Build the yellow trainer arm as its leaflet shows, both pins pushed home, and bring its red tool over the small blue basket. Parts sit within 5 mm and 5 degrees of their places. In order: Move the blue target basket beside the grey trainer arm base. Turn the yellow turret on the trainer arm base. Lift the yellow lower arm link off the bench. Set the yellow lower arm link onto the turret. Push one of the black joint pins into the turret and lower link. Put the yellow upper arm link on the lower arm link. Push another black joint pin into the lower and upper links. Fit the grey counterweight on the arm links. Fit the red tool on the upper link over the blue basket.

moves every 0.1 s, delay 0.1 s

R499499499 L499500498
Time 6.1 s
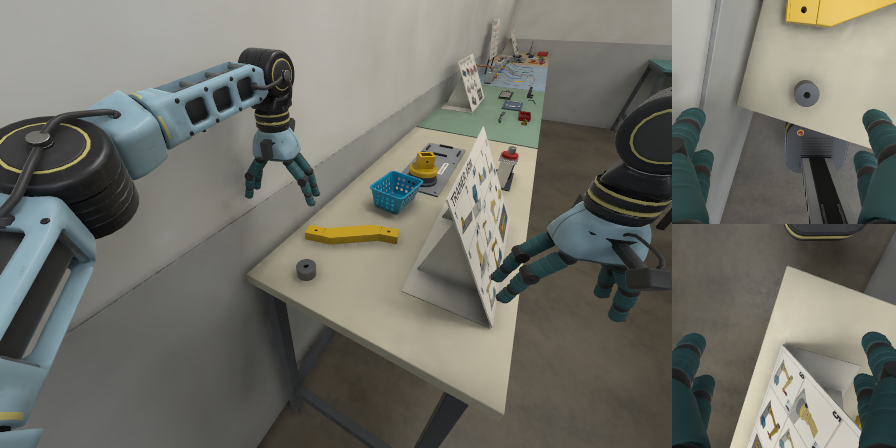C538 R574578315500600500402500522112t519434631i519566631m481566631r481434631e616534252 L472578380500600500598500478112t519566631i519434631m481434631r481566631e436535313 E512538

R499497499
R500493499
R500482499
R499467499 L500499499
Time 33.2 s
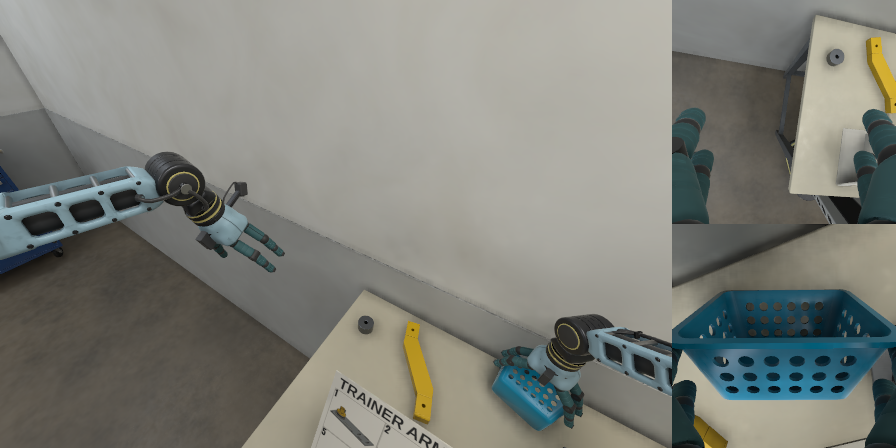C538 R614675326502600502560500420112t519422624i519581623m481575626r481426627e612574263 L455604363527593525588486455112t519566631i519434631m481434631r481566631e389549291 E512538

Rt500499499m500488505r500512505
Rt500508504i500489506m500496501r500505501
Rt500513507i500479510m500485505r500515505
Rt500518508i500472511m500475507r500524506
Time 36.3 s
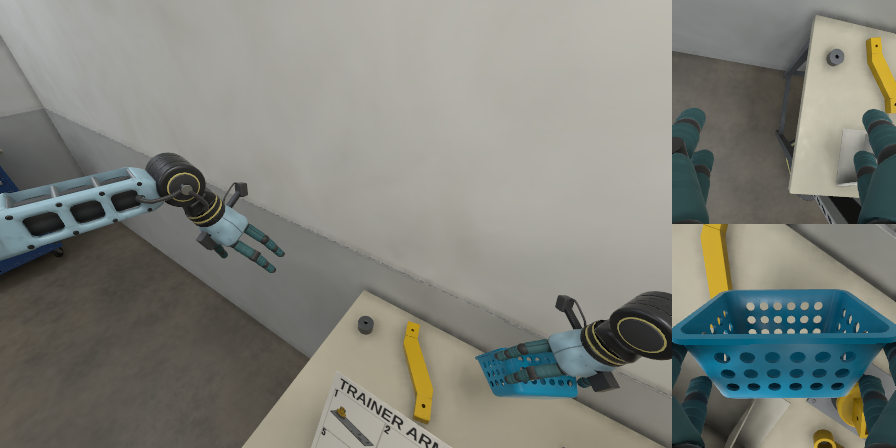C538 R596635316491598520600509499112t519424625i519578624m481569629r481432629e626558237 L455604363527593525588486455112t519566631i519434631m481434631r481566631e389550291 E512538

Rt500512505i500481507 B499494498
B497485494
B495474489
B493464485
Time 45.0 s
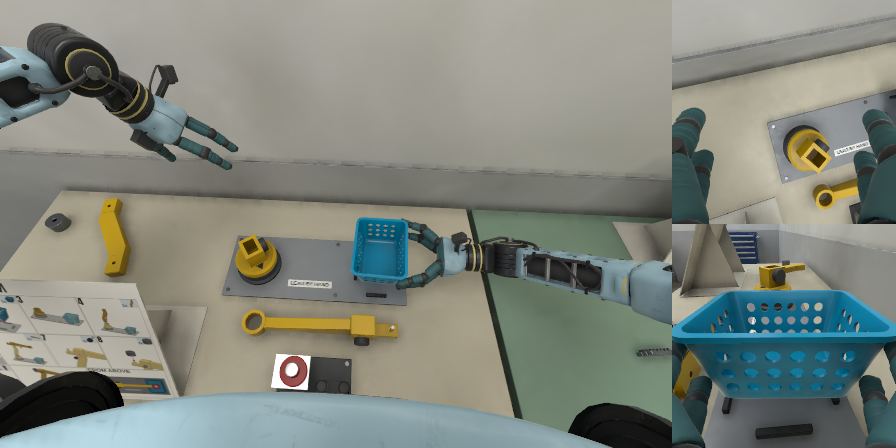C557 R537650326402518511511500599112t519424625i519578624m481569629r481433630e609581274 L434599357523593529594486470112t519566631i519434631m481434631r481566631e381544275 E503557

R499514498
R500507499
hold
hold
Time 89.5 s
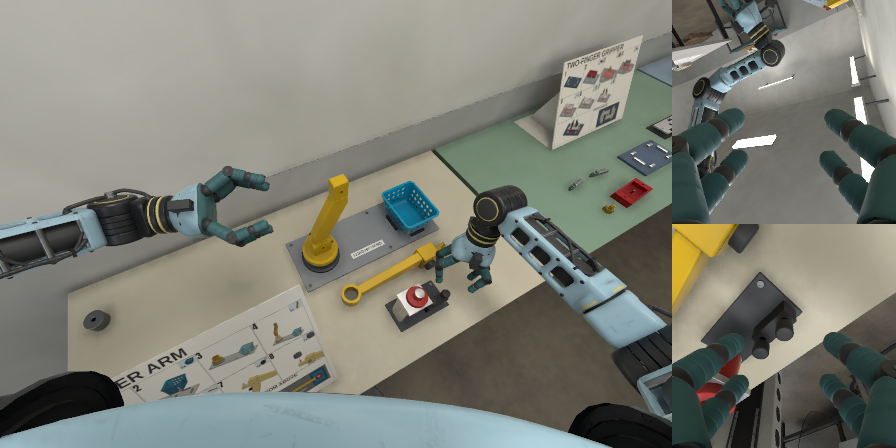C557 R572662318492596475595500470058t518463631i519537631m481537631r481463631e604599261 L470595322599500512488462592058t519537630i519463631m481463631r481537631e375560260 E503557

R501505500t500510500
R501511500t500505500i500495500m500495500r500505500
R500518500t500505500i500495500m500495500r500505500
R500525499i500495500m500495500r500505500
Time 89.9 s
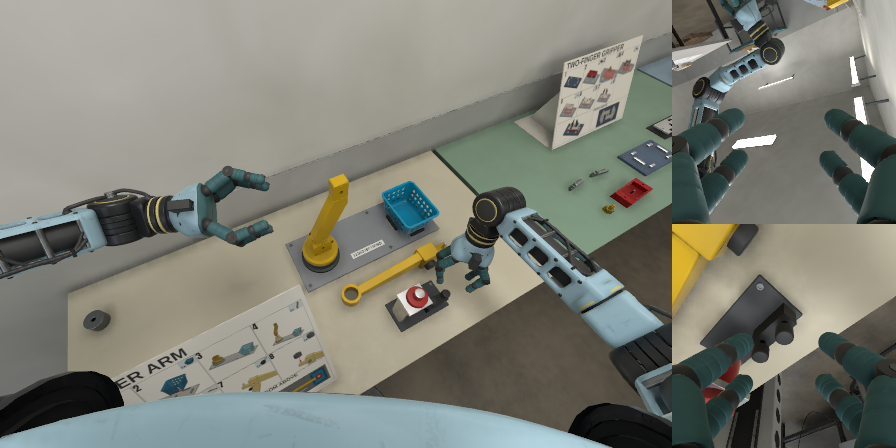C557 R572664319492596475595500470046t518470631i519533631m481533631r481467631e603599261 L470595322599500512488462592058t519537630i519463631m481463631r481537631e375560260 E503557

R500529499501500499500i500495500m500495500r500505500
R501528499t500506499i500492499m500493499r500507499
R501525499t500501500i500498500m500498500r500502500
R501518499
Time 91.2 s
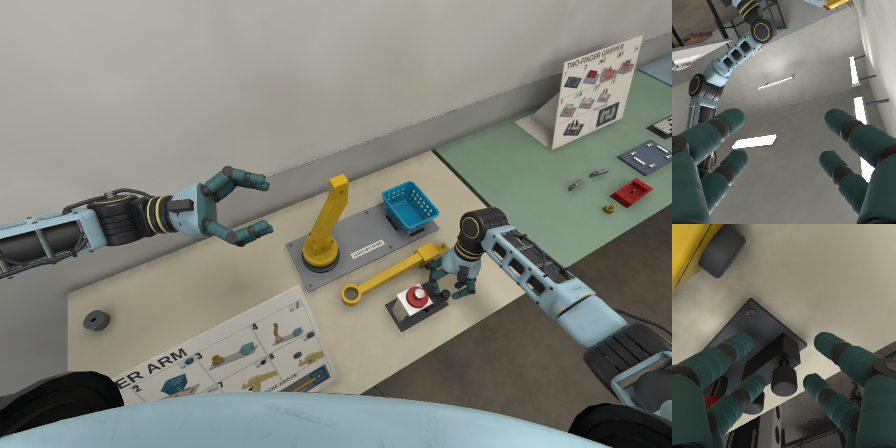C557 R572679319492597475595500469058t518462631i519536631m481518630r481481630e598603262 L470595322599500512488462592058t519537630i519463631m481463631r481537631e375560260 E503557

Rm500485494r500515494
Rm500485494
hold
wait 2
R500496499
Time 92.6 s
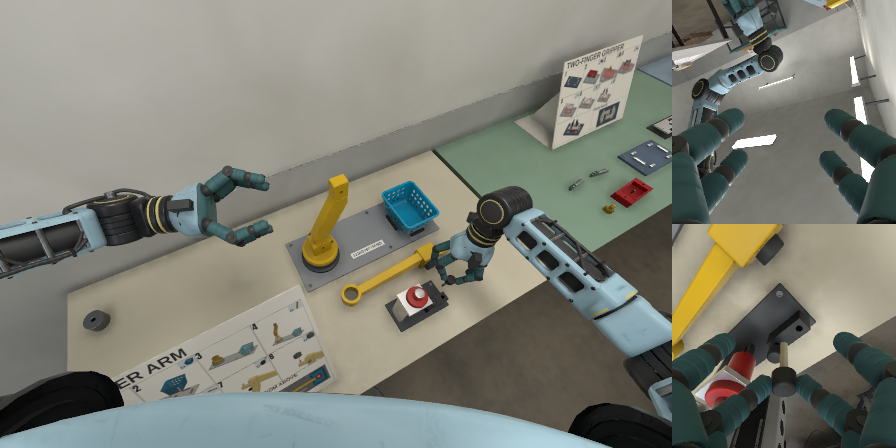C557 R566656322484598493596514476072t518456632i519544631m481516629r481484629e607597257 L469595322599500512488462592058t519537630i519463631m481463631r481537631e375560260 E503557

R440476522534489516500
R431488520536490515500
R426497516537490513500
R425507509538491512500e478525476
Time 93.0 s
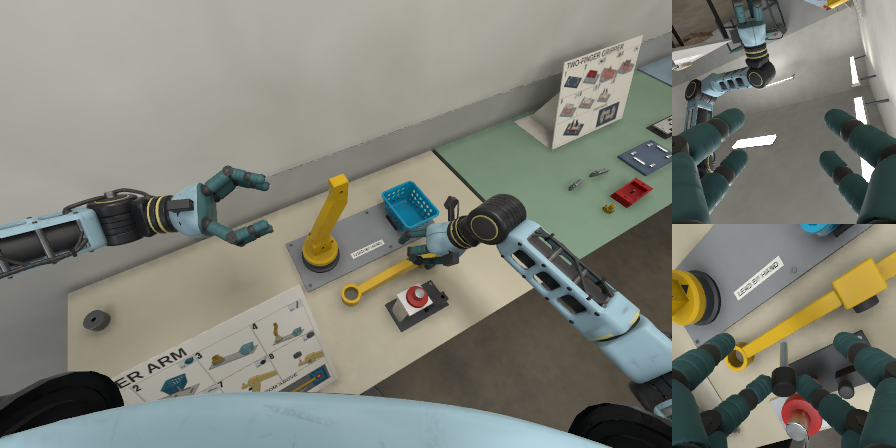C557 R542650331466589530593536499072t518456632i519544631m481516629r481484629e604602251 L470595322599500512488462592058t519537630i519463631m481463631r481537631e375560260 E503557

R426515500540492510500e471528468
R430522489542494509500e463530455
R436527479543495508500e451531442
R446529473542496506500e438527433
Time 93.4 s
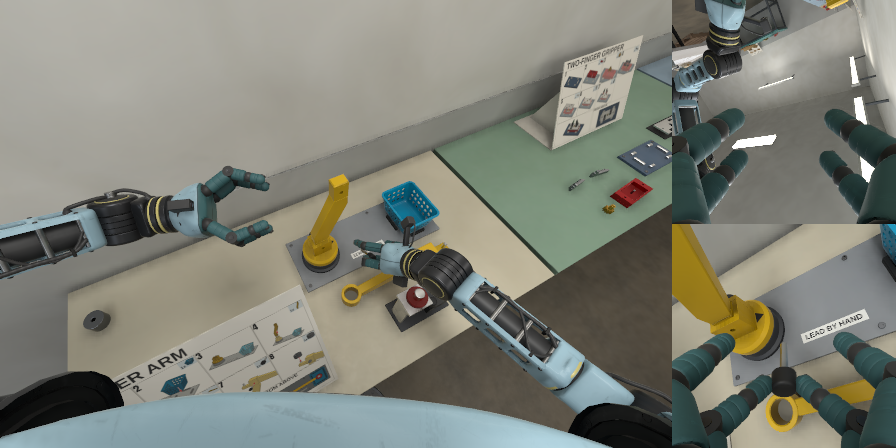C557 R520656331455566561589539523072t518456632i519544631m481516629r481484629e596610242 L470595322599500512488462592058t519537630i519463631m481463631r481537631e375560260 E503557

R456530473538497504500e425520435
R467525483531498502500
R474519496522499501500
R481511507513500501500
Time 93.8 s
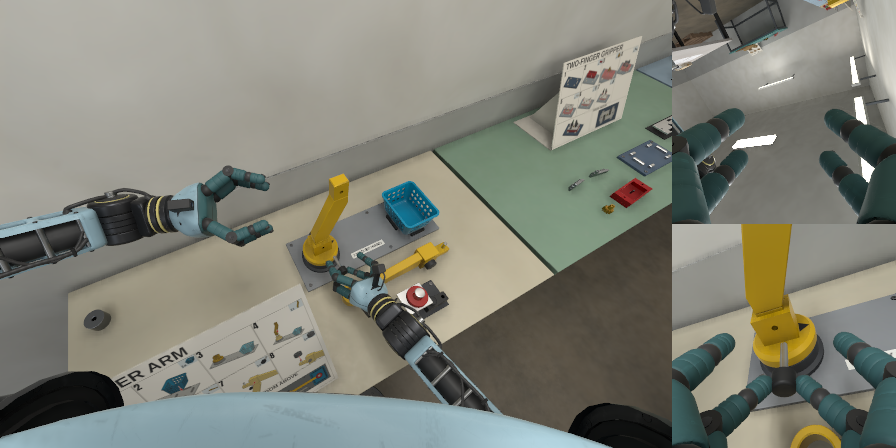C557 R505664326450532581586529542072t518456632i519544631m481516629r481484629e573618223 L470595323599500512488462592058t519537630i519463631m481463631r481537631e376560261 E503557

R487506512
R494502510502500500500
R498500505
hold
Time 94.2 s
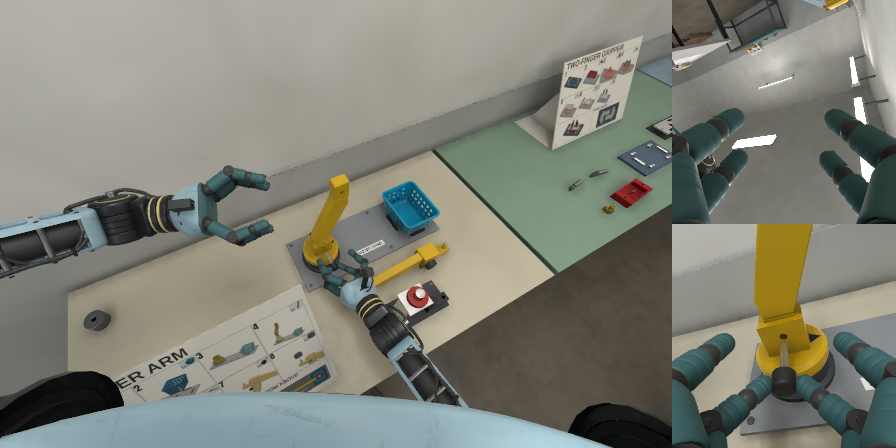C557 R500666330450525583586526544072t518456632i519544631m481516629r481484629e562620224 L470595323599500512488462592058t519537630i519463631m481463631r481537631e376560260 E503557

hold
hold
hold
hold
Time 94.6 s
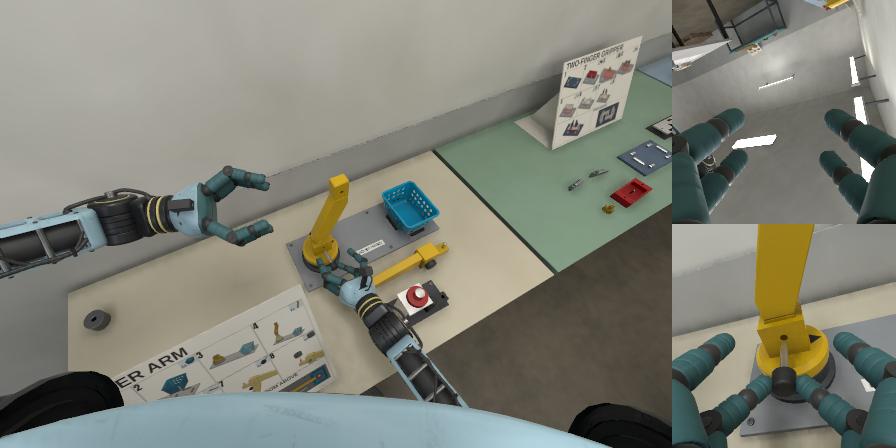C557 R500666330450525583586526544072t518456632i519544631m481516629r481484629e562620224 L470595323599500512488462592058t519537630i519463631m481463631r481537631e376560261 E503557

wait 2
R501499500
R500500502501501501500
R498500503502501501500
R498500504
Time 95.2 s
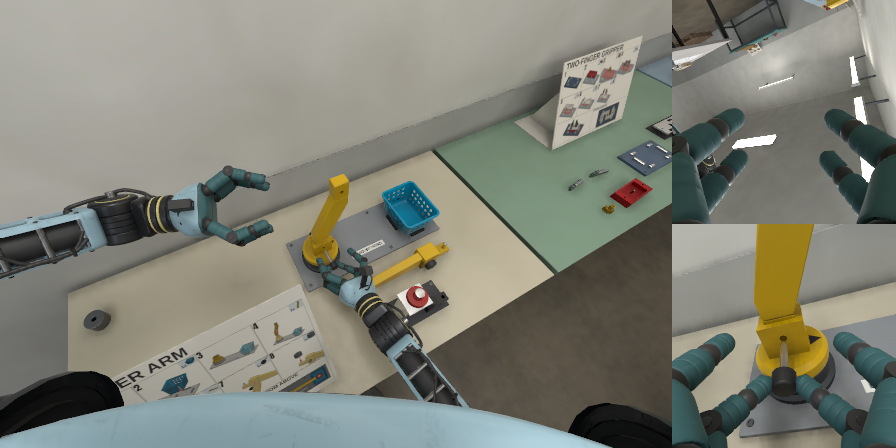C557 R500666331450524583586526544072t518456632i519544631m481516629r481484629e560620224 L470595323599500512488462592058t519537630i519463631m481463631r481537631e376560261 E503557

R498500504
R499500504
R499499504
R499499504
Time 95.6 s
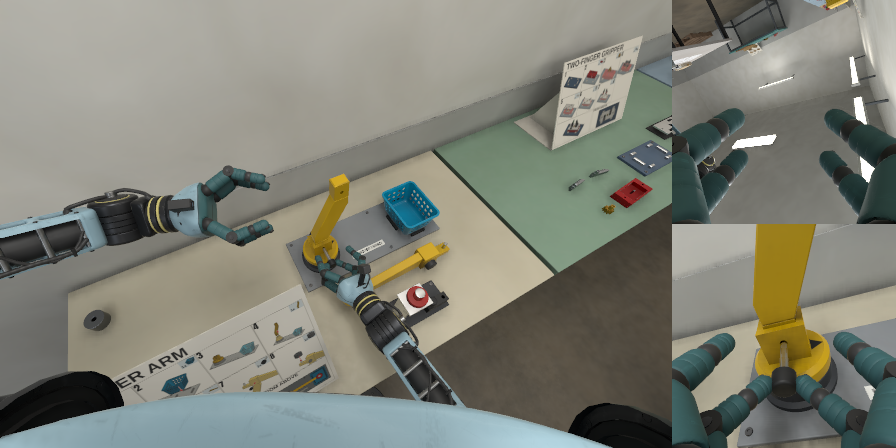C557 R499666332451523584586526544072t518456632i519544631m481516629r481484629e559620226 L470595323599500512488462592058t519537630i519463631m481463631r481537631e376560260 E503557

R498499504
R498499504
R498499505
R498500505
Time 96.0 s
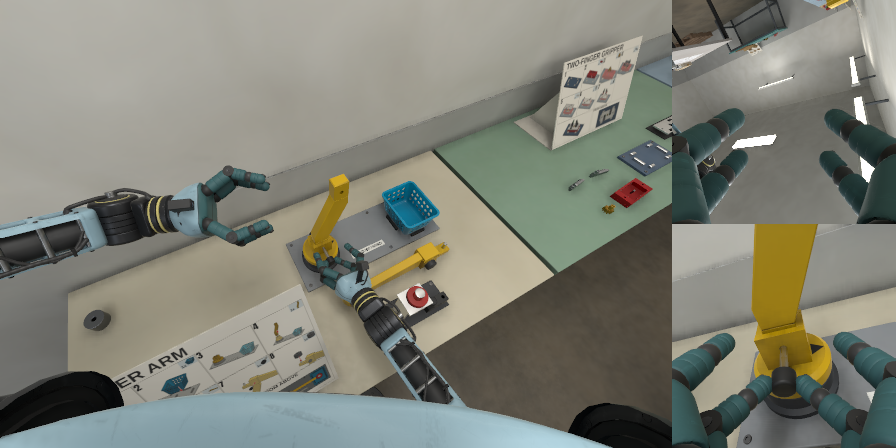C557 R498666334451523584586526544072t518456632i519544631m481516629r481484629e559620227 L470595323599500512488462592058t519537630i519463631m481463631r481537631e376560261 E503557

R498500505
R498499504
R498499504
R498499504
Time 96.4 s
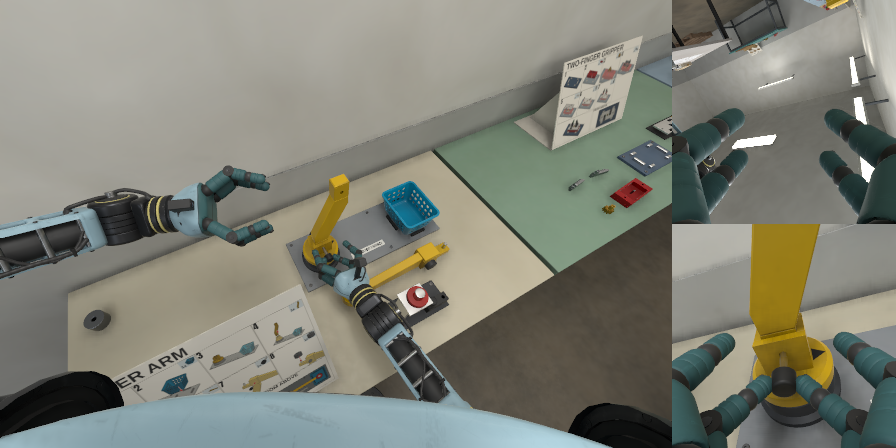C557 R497666336451523584586526544072t518456632i519544631m481516629r481484629e557620230 L470595323599500512488462592058t519537630i519463631m481463631r481537631e376560260 E503557

R498499505
R498499505
R498499505
R499500504
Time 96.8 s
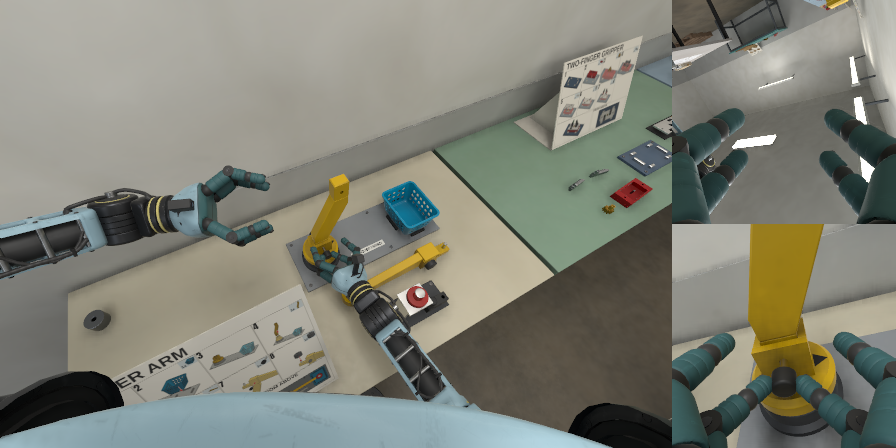C557 R496666338451523584586526544072t518456632i519544631m481516629r481484629e557621231 L470595323599500512488462592058t519537630i519463631m481463631r481537631e376560260 E503557

R499500504
R498499504
R498499505
R498499505
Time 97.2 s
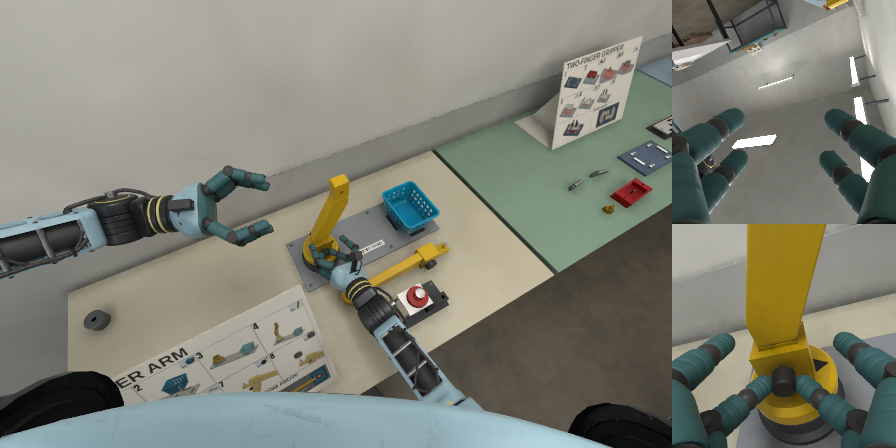C557 R495666340451523584586526544072t518456632i519544631m481516629r481484629e556621234 L470595323599500512488462592058t519537630i519463631m481463631r481537631e376560260 E503557

R499499504
R499499503
hold
hold
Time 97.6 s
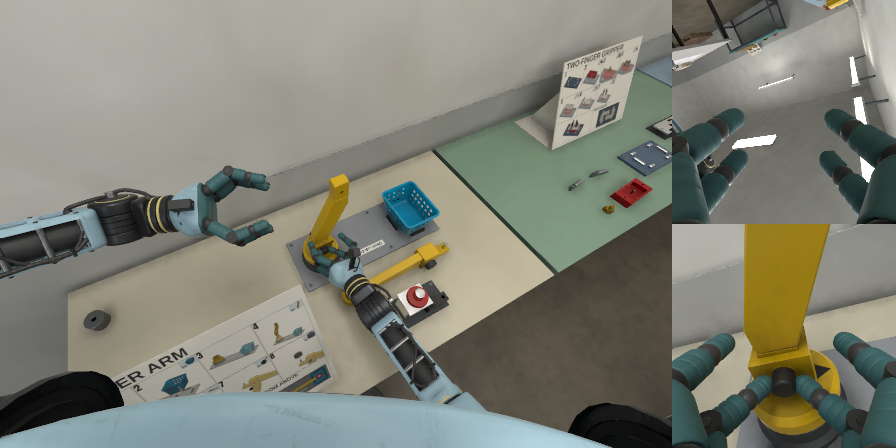C557 R494666342451524584586526544072t518456632i519544631m481516629r481484629e555621235 L470595323599500512488462592058t519537630i519463631m481463631r481537631e376560261 E503557

hold
hold
Rm500509500r500491500
Rm500508499
Rm500507498r500492499
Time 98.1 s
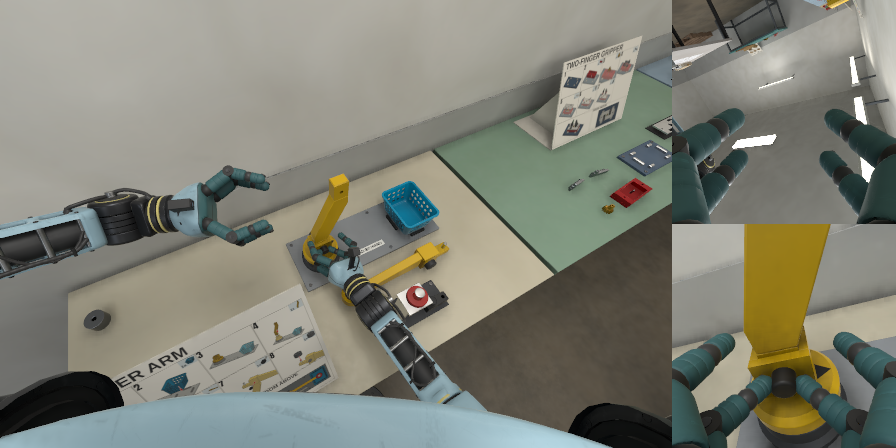C557 R494666342451524584586526544072t518456632i519544631m481518629r481482629e555621236 L470595323599500512488462592058t519537630i519463631m481463631r481537631e376560261 E503557

Rm500507499r500491500
Rm500510500r500489501
Rm500507501r500486502
Rm500503502r500484502
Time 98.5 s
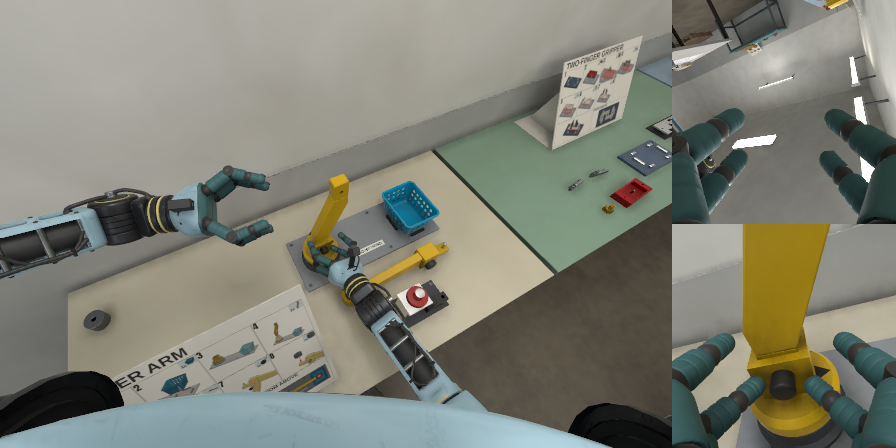C557 R494666342450524584586526544072t518456632i519544631m481527628r481474628e555621235 L470595323599500512488462592058t519537630i519463631m481463631r481537631e376560261 E503557

Rm500500501
Rm500499501r500500501
Rm500499501r500507501
Rr500509501
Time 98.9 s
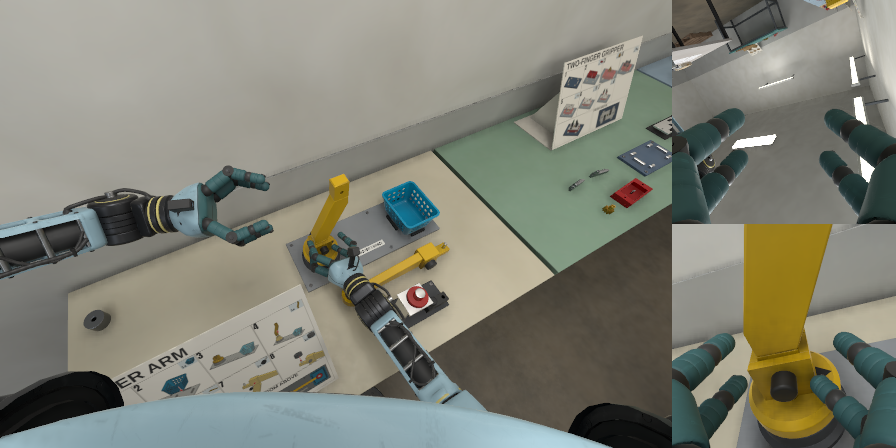C557 R494666342451523584586526544072t518456632i519544631m481529629r481463630e555621235 L470595323599500512488462592058t519537630i519463631m481463631r481537631e376560260 E503557

Rm500500501
Rr500504500
Rt500499500m500516501r500485500
R502500497r500481500
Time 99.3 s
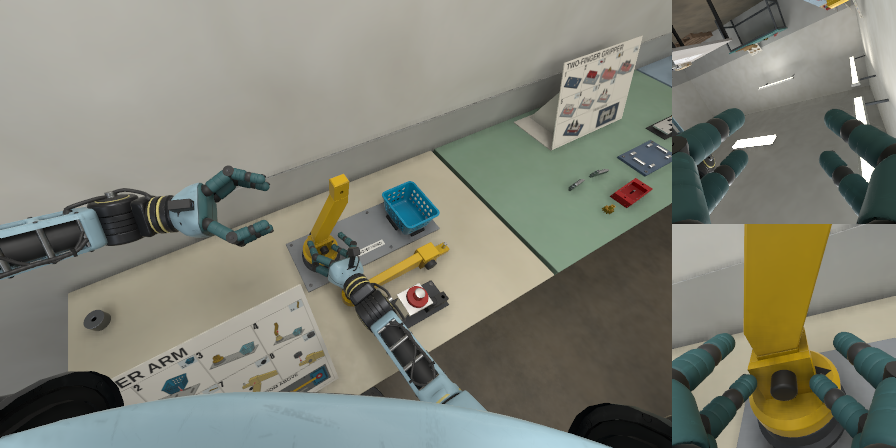C557 R494666342451523584586526544072t518456632i519544631m481529631r481470631e555621235 L470595323599500512488462592058t519537630i519463631m481463631r481537631e376560261 E503557

R505500492r500482499
R510499482r500493500
R515498472500500498500r500500499
R521496466500498492500r500502501
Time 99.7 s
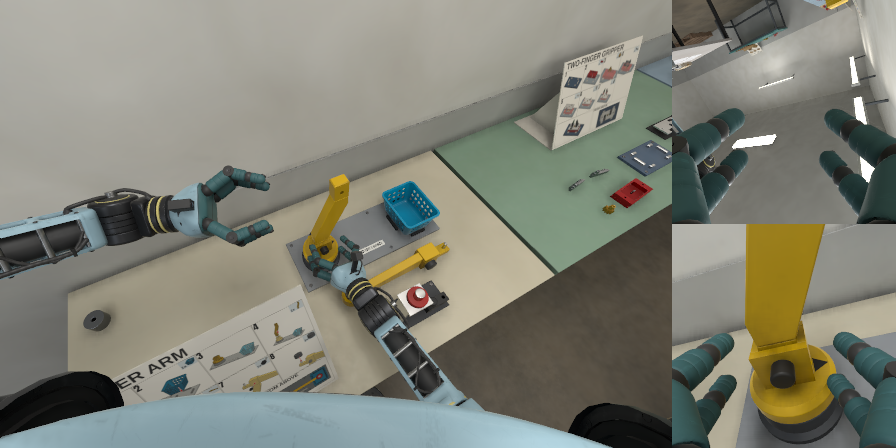C557 R497666337451524584586525544073t518455632i519544631m481544631r481453631e558620230 L470595322599500512488462592058t519537630i519463631m481463631r481537631e376560260 E503557

R526493466499495483500r500502500
R532485475497491472500
R537478487495487463500
R543473500493482457500
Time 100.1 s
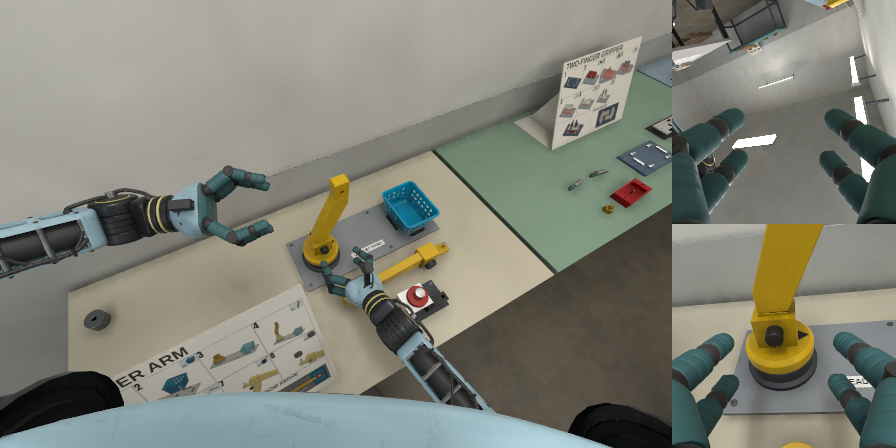C557 R507662328453541578586500551073t518455632i519544631m481544631r481455631e578618227 L470595323599500512488462592058t519537630i519463631m481463631r481537631e376560261 E503557

R549472509492478455500
R555473516490474455500
R559474520488471457500
R562476523486467459500
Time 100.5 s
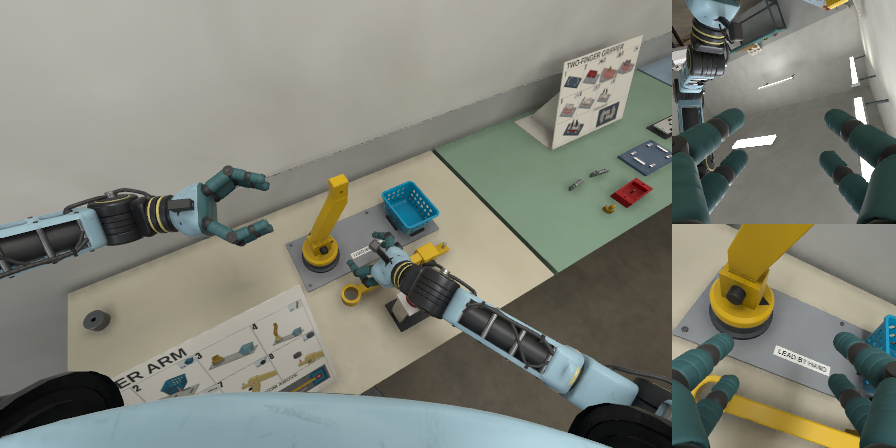C557 R525653332464572560557466575073t518455632i519545631m481544631r481455631e604602252 L469595323599500513488462592058t519537630i519463631m481463631r481537631e375560260 E503557

R563479525485465462500
R564484526483463466500
R563491525481462470500
R559503521480461474500
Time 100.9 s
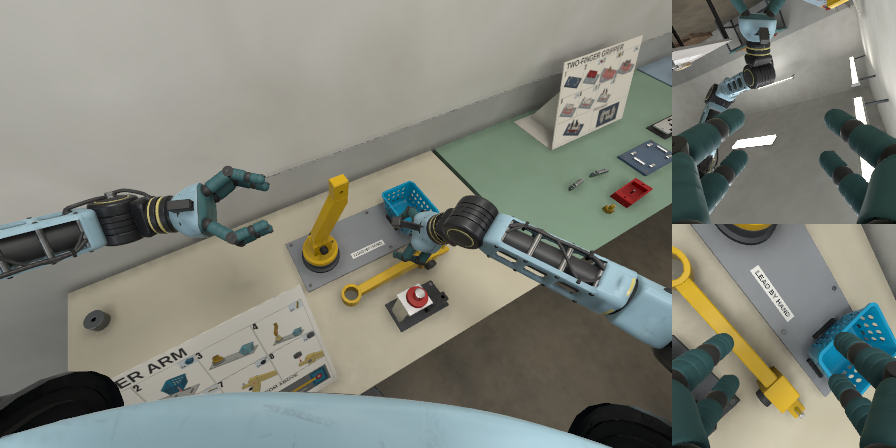C557 R548649340481593531503469595073t518455632i519545631m481544631r481455631e610586268 L470595322599500513488462592058t519537630i519463631m481463631r481537631e375560260 E503557

R552514517479462477500
R538526511482468482500
R525533507486476487500
R513531503492486493500
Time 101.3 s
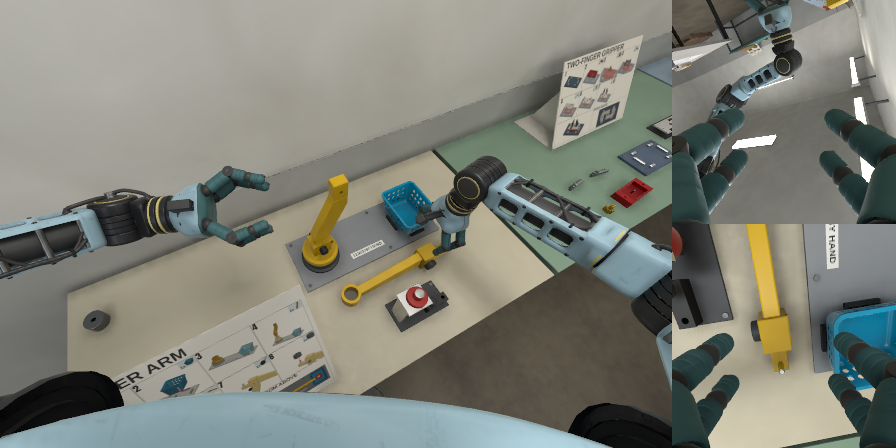C557 R563657344496600504460495591073t518455632i519545631m481544631r481455631e604585278 L470595322599500513488462592058t519537630i519463631m481463631r481537631e375560260 E503557

R506525501496493496500
R503515499
R501507499
hold
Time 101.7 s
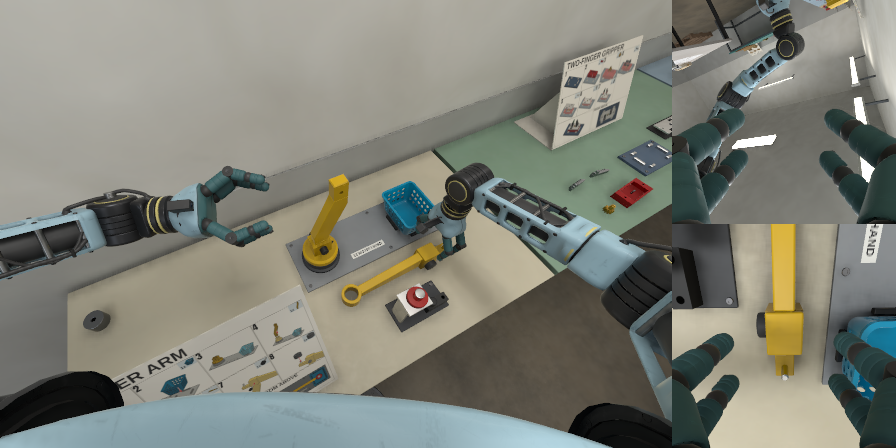C557 R565664345500600500454500589073t518455632i519545631m481544631r481455631e600587280 L470595322599500512488462592058t519537630i519463631m481463631r481537631e375560260 E503557

hold
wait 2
R501501499t500504500i500496500m500495500r500505500
R501505499
R501512499i500496500r500505500
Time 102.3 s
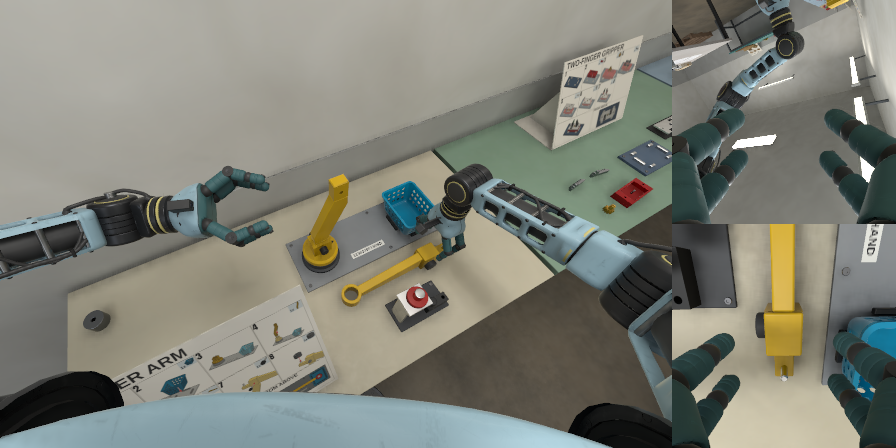C557 R565664345500600500454500589070t518457632i519543631m481543631r481457631e600587280 L470595322599500512488462592058t519537630i519463631m481463631r481537631e375560260 E503557

R500518499t500504500i500496500m500496500r500504500
R500524499t500506499i500490499m500490499r500511499
R500528499t500503500i500497500m500498500r500502500
R500528498t500509499i500486499m500487499r500514499
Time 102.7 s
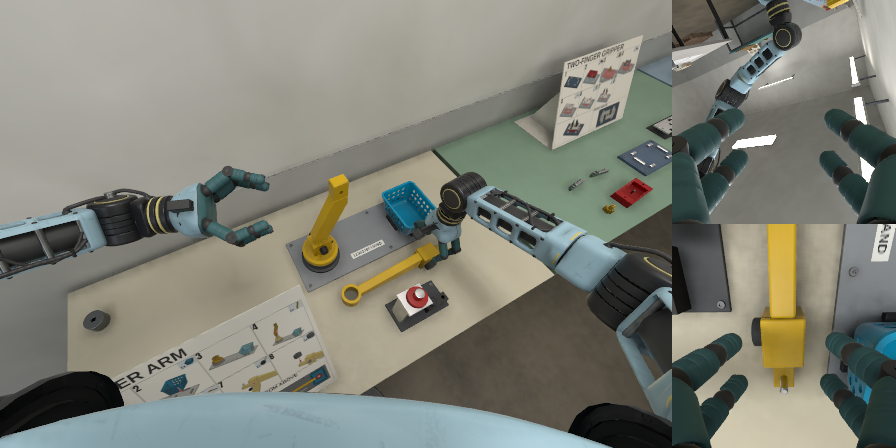C557 R565673345500600500454500589057t518463631i519536631m481535631r481465631e596590280 L470595322599500512488462592058t519537630i519463631m481463631r481537631e375560260 E503557

R500525498t500499500i500502500m500503500r500497500e488506504
R500518499
R501512499
Ri500504500
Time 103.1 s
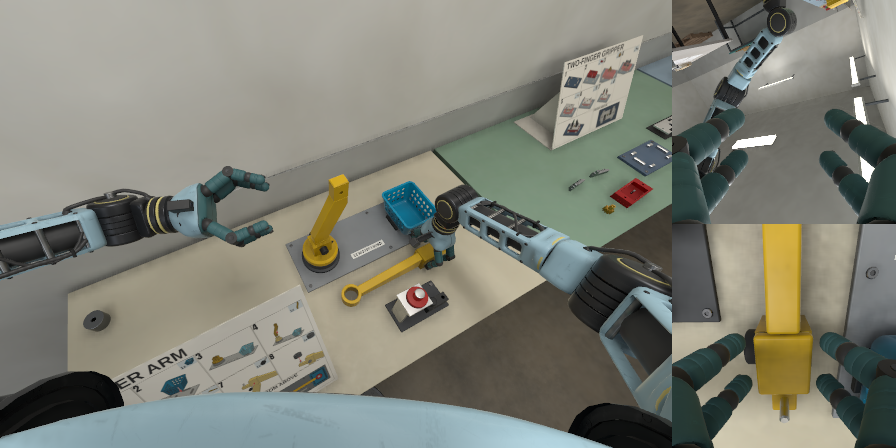C557 R565681345500600500454500589057t518463631i519536631m481536631r481464631e593592281 L470595322599500512488462592058t519537630i519463631m481463631r481537631e375560260 E503557

R500502499
hold
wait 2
Rt500512500i500488500m500488500r500512500
hold
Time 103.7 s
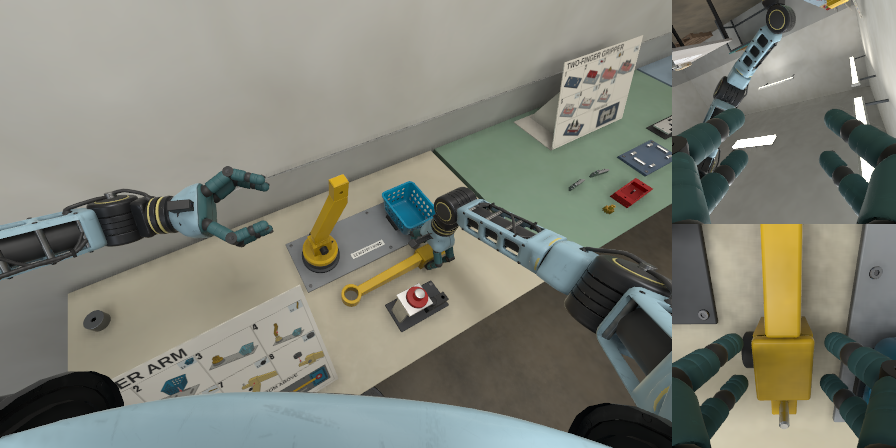C557 R565681345500600500454500589059t518462631i519538631m481537631r481463631e592592281 L470595322599500512488462592058t519537630i519463631m481463631r481537631e375560260 E503557

Rt500512500i500488500m500488500r500512500
Rt500503499i500496499m500496499r500504499
Rt500510497i500485496m500485496r500515496
Rt500518493i500472489m500472489r500527490
Rt500523491i500466485m500466485r500533486
Ri500467486
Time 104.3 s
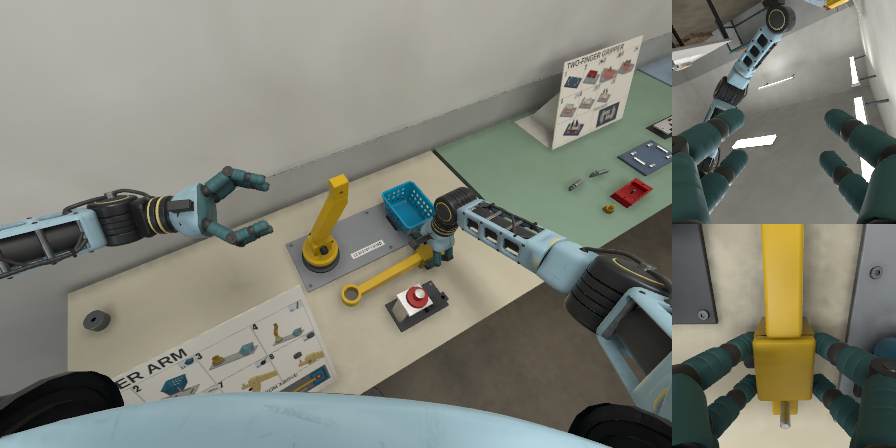C557 R565681345500600500454500589036t518474630i519526630m481527630r481474630e592592281 L470595322599500512488462592058t519537630i519463631m481463631r481537631e375560260 E503557

Rt500521493
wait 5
R500498499
hold
hold
hold
R500494499 L500494498
R501488499 L500486498
R501475499 L501468498
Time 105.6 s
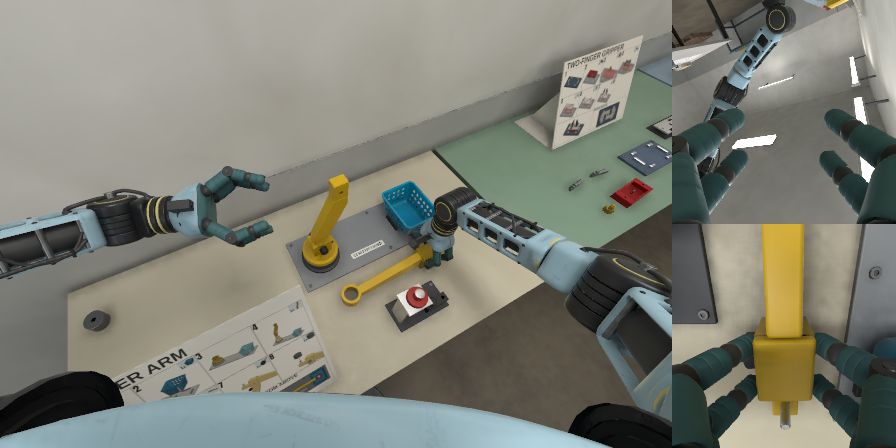C557 R565680345500600500454500589036t518474630i519526630m481527630r481475630e593592281 L469594322599500512488462592058t519537630i519463631m481463631r481537631e375559259 E503557

R501462499 L501452498
R500448498 L501442498
R500441498500498501500 L501442498
R499436499500493501500 L500455498
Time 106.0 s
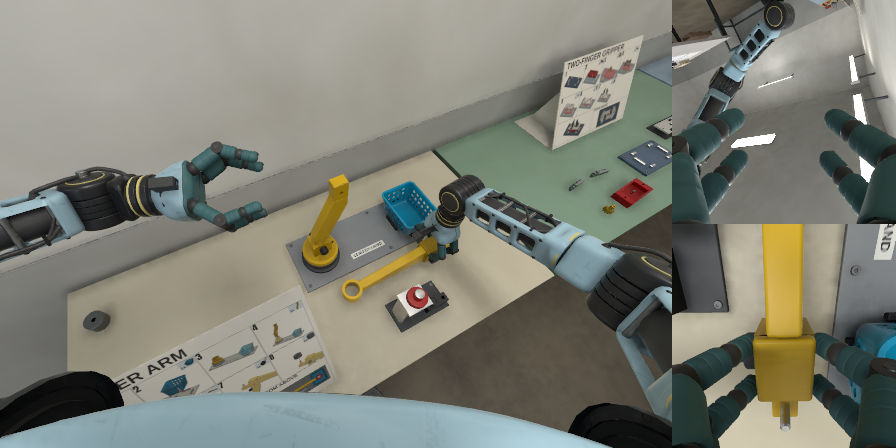C557 R565667345500600501454499589036t518474630i519526630m481526630r481475630e600586280 L470578322599500513488462592058t519537630i519463631m481463631r481537631e374554254 E503557

R496435499500486501500 L500471498
R490432501500474502500 L500486499
R483431502501463502500e507474509
R476431502502454502500e501474514
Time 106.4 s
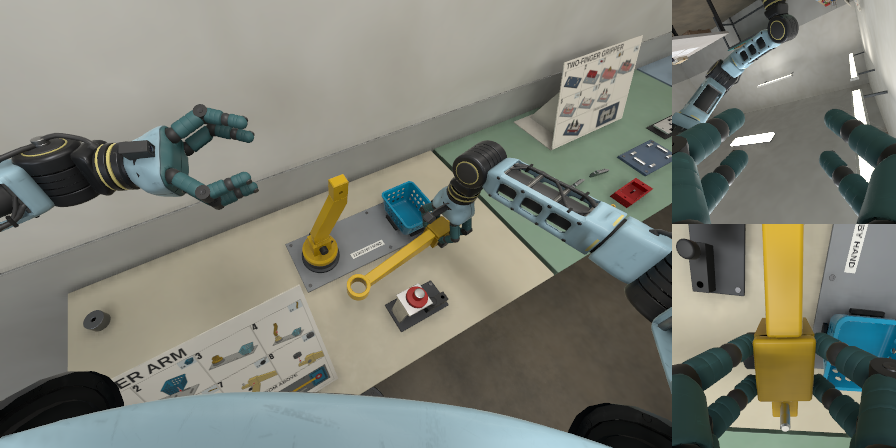C557 R562643345499600503436497576036t518474630i519526630m481526630r481475630e605578281 L469568322599500513489462592058t519537630i519463631m481463631r481537631e373553252 E503557

R470432502502450502500e495476517
R465436503502449502500e488478521
R461440504502448501500
R459445504503448500500
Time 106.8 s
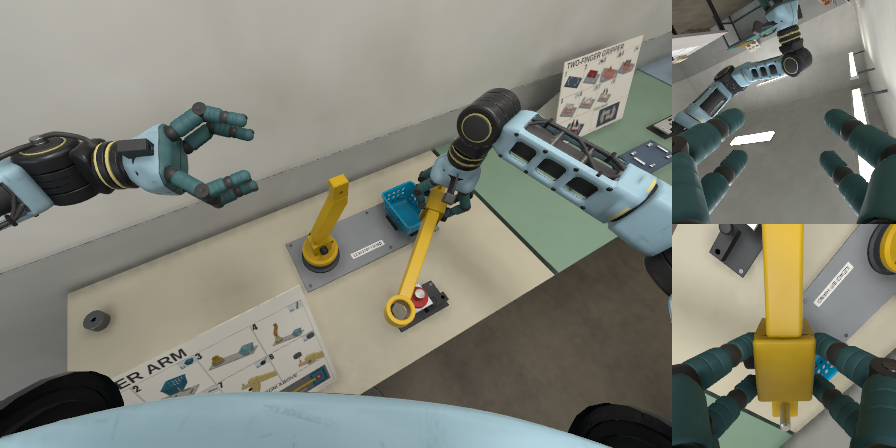C557 R553622347496600504406494533036t518474630i519526630m481526630r481475630e604572285 L470568322599500512488462592058t519537630i519463631m481463631r481537631e373553252 E503557

R457448505503448499500
R457454505503449499500
R456458504502449498500
R456463504502449498500
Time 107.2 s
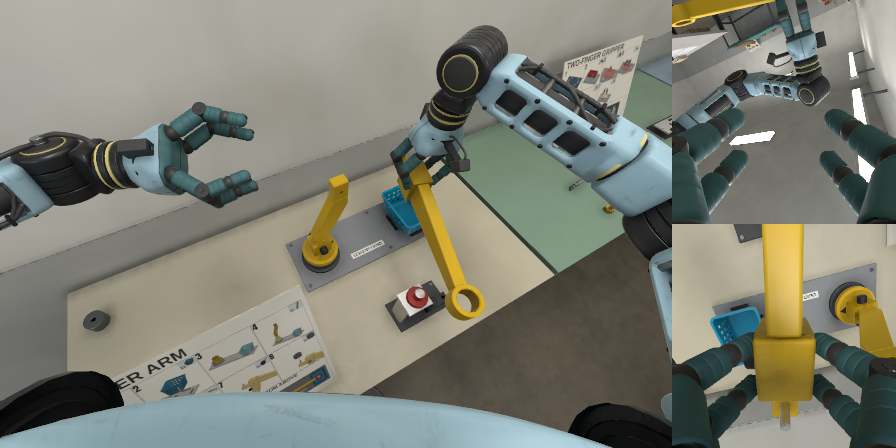C557 R538604349494600505405495469036t518474630i519526630m481526630r481475630e595565293 L470568322599500512488462592058t519537630i519463631m481463631r481537631e373553252 E503557

R456466504502449497500
R456471504503449497500
R457476503503449497500
R459483503502449497500e459480512
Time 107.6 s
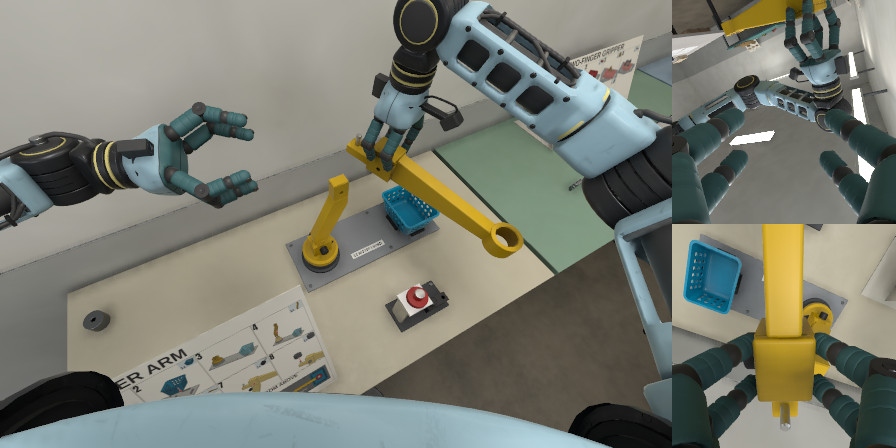C557 R520591351494600504450500414036t518474630i519526630m481526630r481475630e578556302 L470568322599500512488462592058t519537630i519463631m481463631r481537631e374553252 E503557

R462489503501449496500
R467498503501450496500
R472507502500452496500
R480519501500460496500
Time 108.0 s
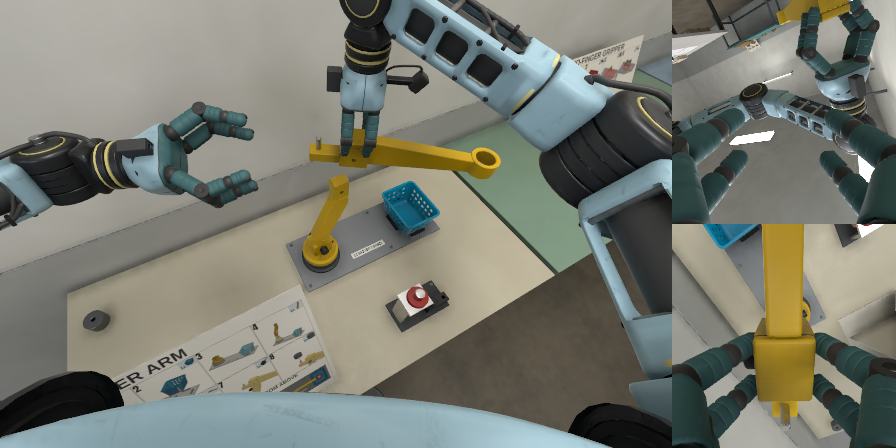C557 R506588353497600501511502401036t518474630i519526630m481526630r481475630e564551305 L470567322599500512488462592058t519537630i519463631m481463631r481537631e374553252 E503557

R488526500500470497500
R495527500500482498500
R499523499
R501514498
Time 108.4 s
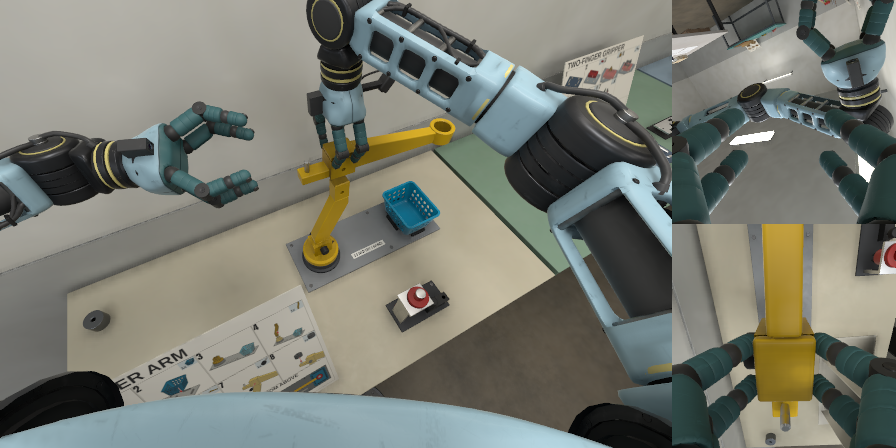C557 R502596353500600499544500410036t518474630i519526630m481526630r481475630e560554305 L470567322599500512488462592058t519537630i519463631m481463631r481537631e374553252 E503557

R502507498
R502501498
R501499498501500499500
hold
